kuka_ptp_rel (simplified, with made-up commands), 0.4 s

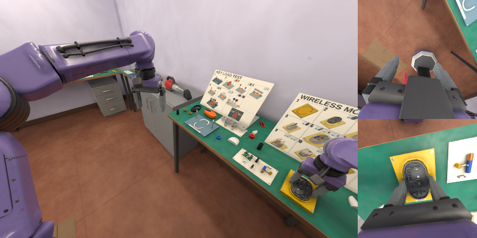R joints 129 78 52 107 -48 -109 99, 456 -404 848, -1 0 -100, 61 79 -1, 57. L joints 152 24 36 75 3 -114 62, 529 229 1083, 0 0 -100, 0 -100 0, 94. Torso joints 606. Base. Camera 135 19 1337, 78 18 -60, 22 -97 0

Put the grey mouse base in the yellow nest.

R: PTP_REL {A1 0.10, A2 0.10, A3 -0.10, A4 0.01, A5 -0.03, A6 0.08, A7 0.37}
R: GRIP(68.1)
L: PTP_REL {A1 -0.08, A2 -0.08, A3 0.01, A4 -0.12, A5 0.04, A6 -0.03, A7 0.00}
